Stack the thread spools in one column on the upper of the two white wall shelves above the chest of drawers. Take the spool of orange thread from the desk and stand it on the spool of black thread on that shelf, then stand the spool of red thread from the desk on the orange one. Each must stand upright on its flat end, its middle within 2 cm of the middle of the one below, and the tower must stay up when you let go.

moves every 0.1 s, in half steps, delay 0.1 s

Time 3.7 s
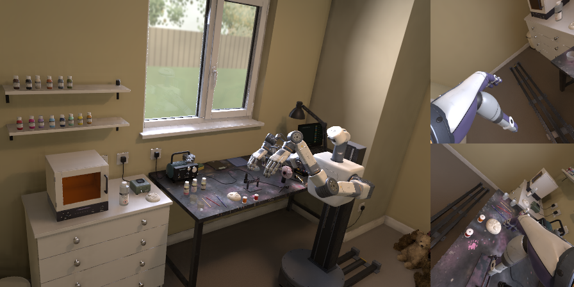C519 R599717778500600500420500440096t515488623i521606624m504606625r487607622l472604602e638722852 L598670658500600500580500559096t515512623i521394624m504394625r487393622l472396602e671680649

hold
Lm500502500
Li498500500m500519499r500511501l500502501
Li496500500m500544485r500542494l502524507
Li495500500m501555462r502564467l506554496
Lm502541456r503551448l507561468
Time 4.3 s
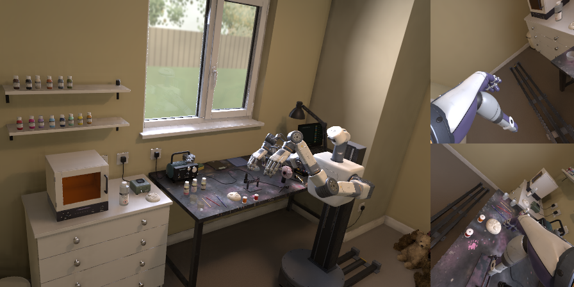C519 R599717778500600500420500440096t515488623i521606624m504606625r487607622l472604602e638722852 L598670658500600500580500559086t515512623i518395624m504427618r487422620l473410608e671680649

Li498500500m502518469r502524456l504538454
Lm501504487r501504479l502511463
Lm501501493l500500484
Lr500499495l501500494
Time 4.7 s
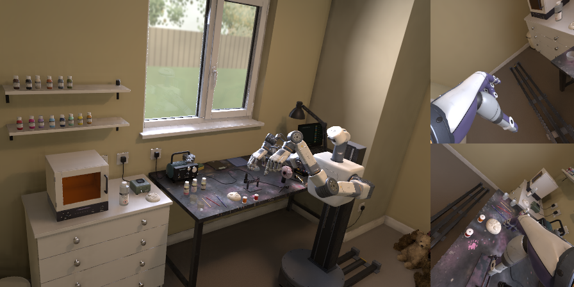C519 R599717778500600500420500440096t515488623i521606624m504606625r487607622l472604602e638722852 L598670658500600500580500559072t515512623i516395624m506456579r490461571l478461563e671680649

Rm500498500
Ri498500500m500481499r500489501l500498501 Lm500500499
Ri496500500m500456485r500458494l502476507
Ri495500500m502445462r502437467l506446496
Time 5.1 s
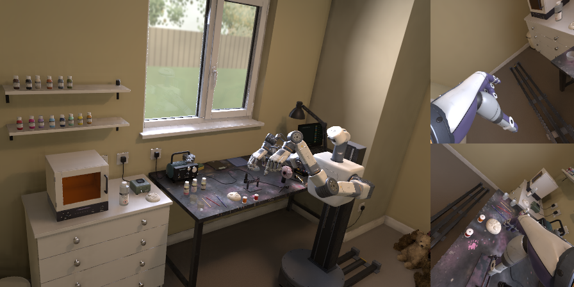C519 R599717778500600500420500440096t515488623i521606624m504601625r487604622l472604603e638722852 L598670658500600500580500559072t515512623i516395624m507456575r490460566l479461559e671680649

Rm502458456r503449447l507439468
Ri498500500m502482469r502476456l505461455
Rr501496479l501489465
Rm500499494l500501483
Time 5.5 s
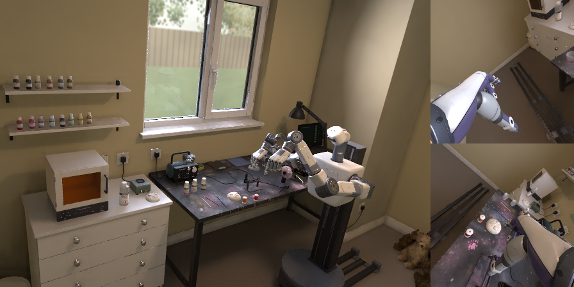C519 R599717778500600500420500440071t515488623i516604624m506544580r490539572l479538570e638722852 L598670658500600500580500559072t515512623i516395624m507456575r490460566l479461559e671680649

Rm500500495r500500498
R500498500r500501496l501500497 L500498500
R500494500e500494500 L500494500e500494500
R500486500r500500498e500486500 L500486500e500486500
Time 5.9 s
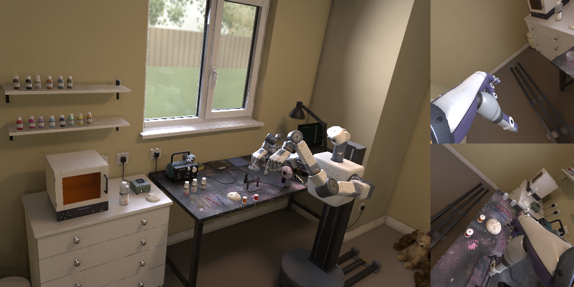C519 R599716778500600500420500440072t515488623i516605624m506544574r490540568l479539560e638722852 L598670658500600500580500559072t515512623i516395624m507456575r490460566l479461559e671680649

R500478500r500500499e500478500 L500478500e500478500
R500472500e500472500 L500472500e500472500
R500466500e502466500 L500466500e500466500
R500460500e502458500 L500460500e500460500
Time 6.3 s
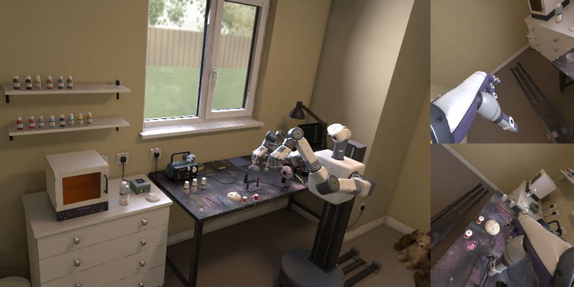C519 R599711778500600500420500440072t515488623i516605624m506544574r490540566l479539560e638718852 L598664658500600500580500559072t515512623i516395624m507456575r490460566l479461559e671676650

R500454500e500454500 L500454500e500454500
R500448500e496450501 L500448500e500448502
R500448500e494450499 L500448500e501448504
R500454500e496456499 L500454500e500456502
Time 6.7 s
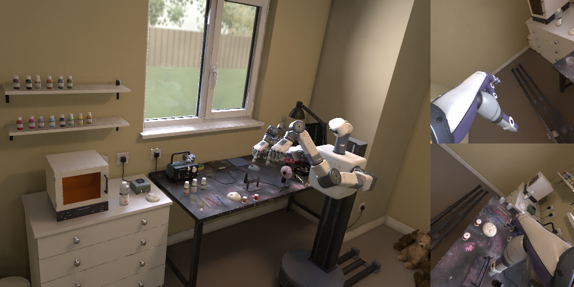C519 R599702778500600500420500440072t515488623i516605624m506544574r490540566l479539560e638708852 L598655658500600500580500559072t515512623i516395624m507456575r490460566l479461559e671666650

R500456500e498456500 L500454502e500456500
R500460500e502460500 L500460502e500460500
R500456500e500458500 L500458500e500458500
R500456500e500456500 L500456500e500456500
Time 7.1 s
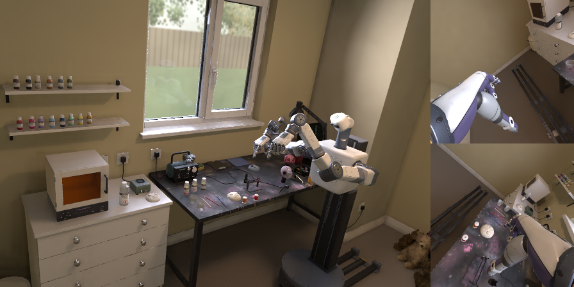C519 R599693778500600500420500440072t515488623i516605624m506544574r490540566l479539560e637699852 L598646658500600500580500559072t515512623i516395624m507456575r490460566l479461559e671656650

R500458500e502458500 L500458500e500458500
R500458500e502458500 L500458500e500458500
R500456500e500456500 L500456500e500456500
R500456500e500456500 L500456500e500456500
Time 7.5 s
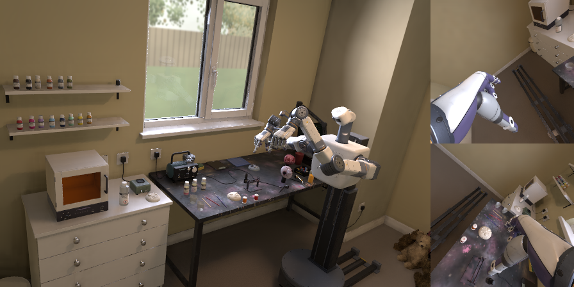C519 R599683778500600500420500440072t515488623i516605624m506544574r490540566l479539560e637689852 L598637658500600500580500559072t515512623i516395624m507456575r490460566l479461559e671647650

R500456500e500456500 L500456500e500456500
R500458500e502456500 L500456500e500456500
R500456500e500456500 L500454500e500454500
R500456500e500456500 L500456500e500456500
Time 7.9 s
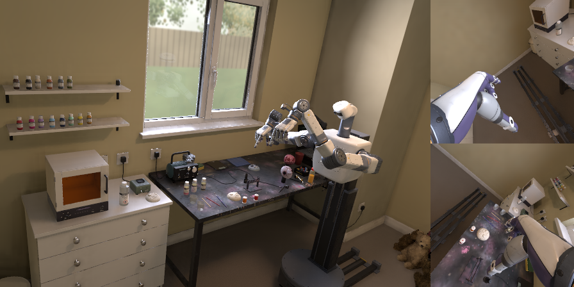C519 R599673778500600500420500440072t515488623i516605624m506544574r490540566l479539560e637680852 L598626658500600500580500559072t515512623i516395624m507456575r490460566l479461559e671638650

R500454500e498454500 L500454500e500454500
R500456500e500456500 L500458500e500458500
R500458500e502458500 L500460500e500458500
R500456500e500458500 L500456500e500456500
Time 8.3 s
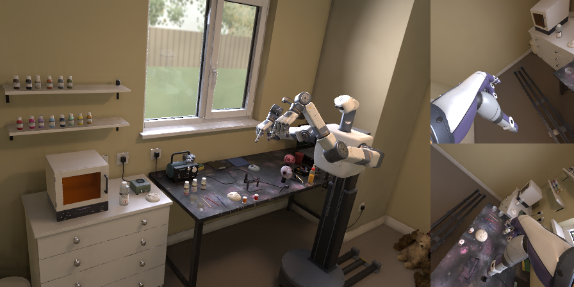C519 R599663778500600500420500440072t515488623i516605624m506544574r490540566l479539560e637671852 L598617658500600500580500559072t515512623i516395624m507456575r490460566l479461559e671628650

R500458500e500458500 L500458500e500458500
R500456500e500456500 L500456500e500456500
R500456500e500454500 L500454500e500454500
R500458500e500458500 L500456500e500456500
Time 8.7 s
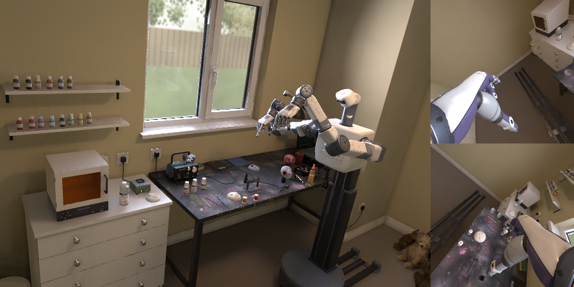C519 R599656778500600500420500440072t515488623i516605624m506544574r490540566l479539560e637661852 L598609658500600500580500559072t515512623i516395624m507456575r490460566l479461559e671619650

R500458500e500458500 L500458500e500458500
R500458500e500458500 L500458500e500458500
R500456500e500458500 L500458500e500458500
R500458500e502458500 L500460500e500460500
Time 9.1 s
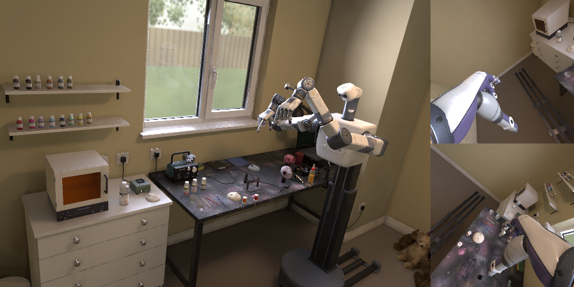C519 R599645778500600500420500440072t515488623i516605624m506544574r490540566l479539560e637652852 L598598658500600500580500559072t515512623i516395624m507456575r490460566l479461559e671610650

R500456500e500456500 L500456500e500456500
R500458500e500458500 L500456500e500456500
R500456500e500458500 L500456500e500456500
R500456500e500456500 L500456500e500456500
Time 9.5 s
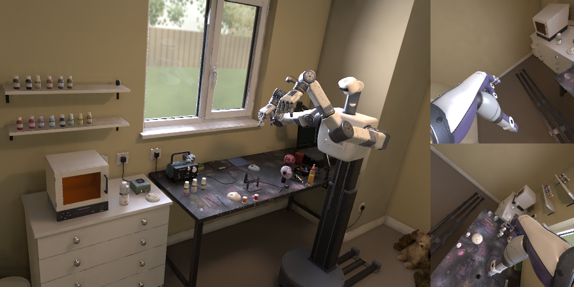C519 R599636778500600500420500440072t515488623i516605624m506544574r490540566l479539560e637643852 L598589658500600500580500559072t515512623i516395624m507456575r490460566l479461559e671601650

R500456500e500454500 L500454500e500454500
R500458500e500458500 L500458500e500458500
R500462500e502460500 L500462500e500462498
R500468500e506464501 L500468500e499468496
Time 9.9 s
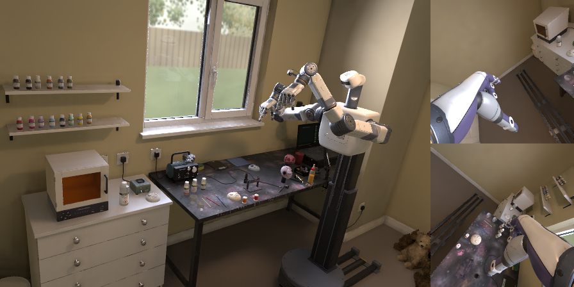C519 R599627778500600500420500440072t515488623i516605624m506544574r490540566l479539560e637634852 L598580658500600500580500559072t515512623i516394624m507456575r490460566l479461559e671592650

R500476500e506472501 L500476500e499474496
R500482500e504480499 L500482500e500482498
R500490500 L500490498e500490500
R500494500 Le500494500
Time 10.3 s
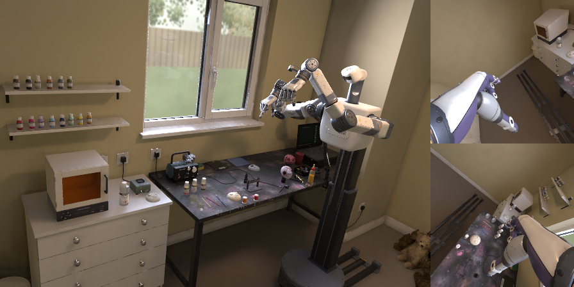C519 R599622778500600500420500441072t515488623i516605624m506544574r490540566l479539560e638628852 L598575658500600500580500559072t515512623i516394624m507456575r490460566l479461559e671586649

R500498500
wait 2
B500500499
B502500493
B504500482
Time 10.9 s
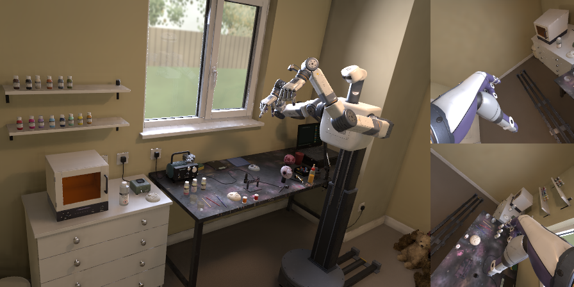C519 R599622778500600500420500441072t515488623i516605624m506544574r490540566l479539560e638628852 L598575658500600500581500559072t515512623i516394624m507456575r490460566l479461559e671586649

B507500470
B509500459
B511501449
B513501440
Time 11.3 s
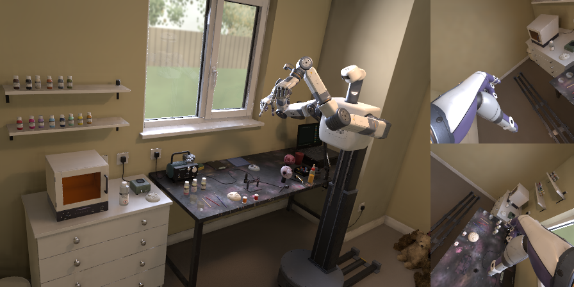C519 R600622786500600500415500447072t515488623i516605624m506544574r490540566l479539560e645628857 L590575667500600500585500553072t515512623i515394624m507456575r490460566l479461559e662586653

B515501433
B517503427
B518504423
B518505421
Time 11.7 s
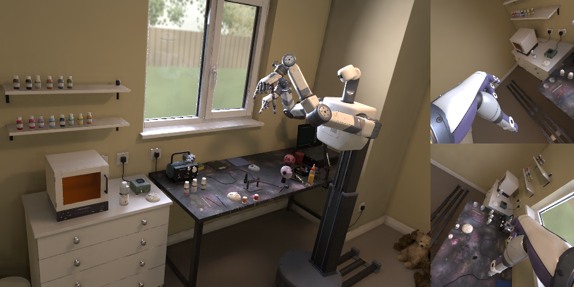C519 R605622806500600500407500464072t515488623i516605624m506544574r490540566l479539560e663628866 L572575690500600500594500535072t515512623i515394624m507456575r490460566l479461559e640585662

B518506420
B517507421
B516508423
B514508427
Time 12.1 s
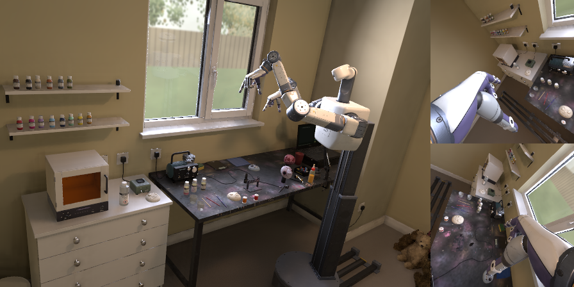C519 R616622826500600500401500487072t515488623i516605624m506544574r490540566l479539560e687628871 L557575721500600500599500513072t515512623i515394624m507456575r490460566l479461559e617585678

B513508434
B511507442
B509507450
B506506459
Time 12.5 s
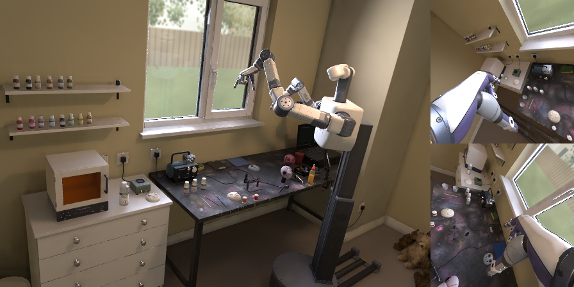C519 R631622839500600500400500507072t515488623i516605624m506544574r490540566l479539560e709628869 L552575749500600500600500493072t515512623i515394624m507456575r490460566l479461559e602585694

B505504471
B503502482
hold
hold
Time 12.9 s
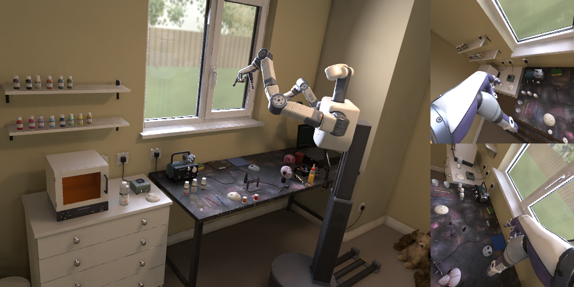C519 R639622844500600500401500517072t515488623i516605624m506544574r490540566l479539560e719628867 L552575761500600500599500483072t515512623i515394624m507456575r490460566l479461559e597585702

hold
hold
hold
hold
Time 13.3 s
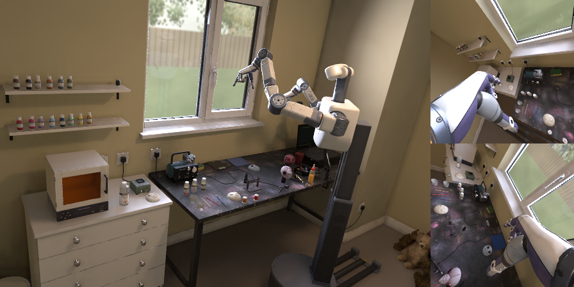C519 R639622844500600500401500517072t515488623i516605624m506544574r490540566l479539560e720628867 L552575761500600500599500483072t515512623i515394624m507456575r490460566l479461559e597585703

R489514494498502500500t500506502i500494502 L504522497502498500500t500494502i500506502e493518483
R475530486494502503500t500512501i500489501 L509546490506496501500t500488501i500511501e484536464
R461548474492504503500i500488501 L511574482510494500500i500512501e480556439
R452562465490506504500t500511500i500489500 L514594477512494500500t500489500i500511500e481564422
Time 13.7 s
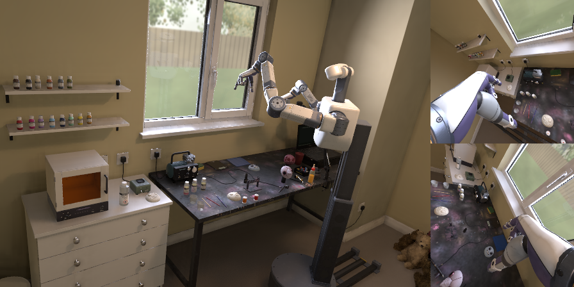C519 R637625843499600498402500518063t515493625i516599626m506544574r490540566l479539560e720628866 L553580761499600502599501484063t515507625i516401626m507456575r490460566l479461559e595589699

R447570462488506504500t500511500i500490500 L516606477514494500500t500489500i500510500e485558409
R449572464487506506500t500505500i500495500l500500499e502496502 L519606479514494500500t500495500i500506500m500500499e493552408
R453572463487508506500t500515500i500485500m500500497r500500498l500500498 L521606478514492500500t500485500i500515500m500500497r500500498l500499498e500560425
R455574463487508506500t500504500i500495500m501500500r500500499l500500499 L523606480514492500500t500496500i500505500m499500500r500500499l500499500
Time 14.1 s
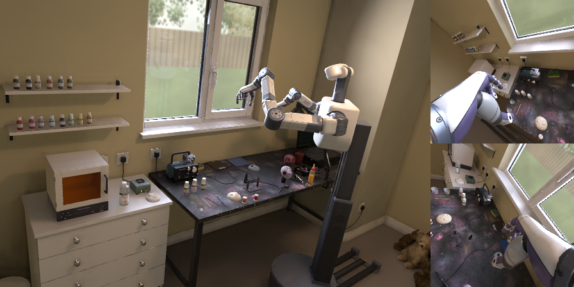C519 R625641834496599489403499522043t515507625i516586626m506544574r490540566l479539559e720626867 L557603756498599513599503490043t515493625i516415625m507456574r490460566l479461559e592601681

R457574463487508508500t501516499i501484499m500500498r500501498l500500499 L521606480514492500500t501484499i501516499m500500498r500500498l500500499
R459574460487508508500t500496500i500506500m500500502r500500501l500500501 L517604479514492500500t500504500i500494500m500500502r500500501l500500501
R461570460489506506500i499507500 L517598481514494500500i499493500m500500501
R465566461489506506500e449426525 L517592481512494500500l500500501
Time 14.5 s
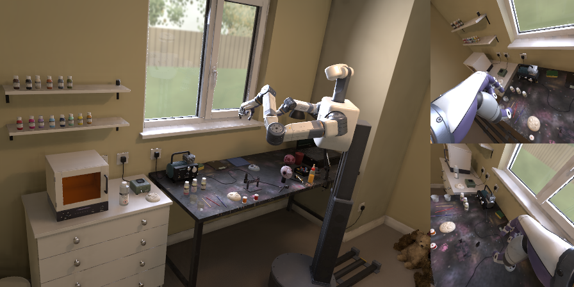C519 R616657826491598480404497528030t516515625i516578626m506544573r490540565l479539559e717622869 L561625752497597523600504496030t516485625i516422626m506456573r490460565l479461558e594619669

R475554472491506506500e451424520 L513574484508496501500
R485538482494504503500e467466512 L508552488506496499500
R490526488494504503500e488528498 L507536495506496499500
R490524488e496564490 L508532497
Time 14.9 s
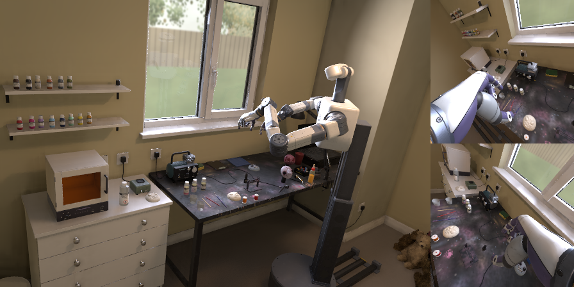C519 R611667820488596476405496531039t515510625i515584626m506544575r490540566l479539559e708609873 L563639749496596529600504500039t515491625i515416626m506456574r490460566l478461559e599631662

R492526487496502501500e500566488 L507532495504498501500
R489524486496502503500 L507534493504498501500
R488534480494504503500 L508546488506498499500
R483554468490504504500 L512572484510496500500e533542464
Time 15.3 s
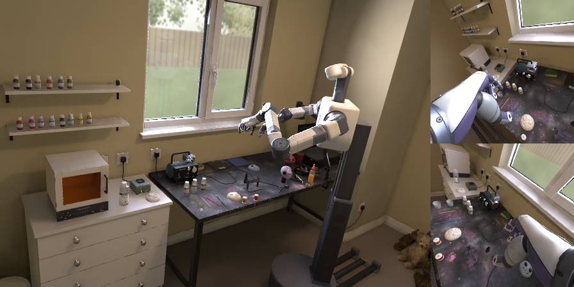C519 R609672817486595472406496533039t515510625i515584626m506544575r490540566l479539559e707622871 L565647749495595532600505502039t515491625i515416626m506456574r490460566l478461559e603636658

R479572459488506504500 L517596481512492500500e545552454
R478580453487508506500 L521608478514492500500e555556452
R482580452487508506500 L521606478514492502500e560554456
R486580452487508506500 L521604478514492502500e562550459
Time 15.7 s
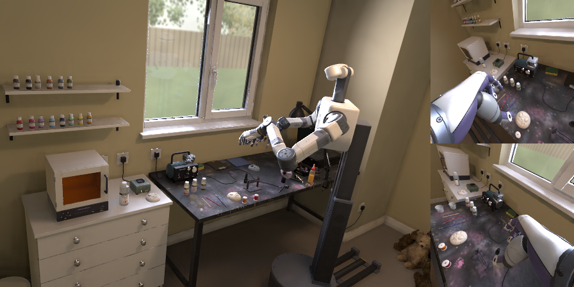C519 R604687808482592465407496538039t515510625i515584626m506544575r490540566l479539559e707643863 L568666745494591540600504507039t515491625i515416626m506456574r490460566l478461559e611646650

R490580451487508506500 L521606480514492502500e563546463
R492580453487508506500 L519606479514492502500e561542467
R496582452487508504500 L521608478514492502500e562540471
R498582450487508504500 L519606479514492500500e563536475
